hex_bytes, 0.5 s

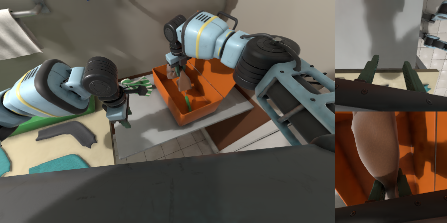R 70 388 496, 19 98 7, 88 -20 43, 21. L -156 388 215, 0 100 1, 12 1 -99, 50. Base. Head -6 57. Camera 1307, 0 84 54, 100 0 0

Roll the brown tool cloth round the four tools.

7F87E66567CD817806D878008008008008008008BB800800800800800
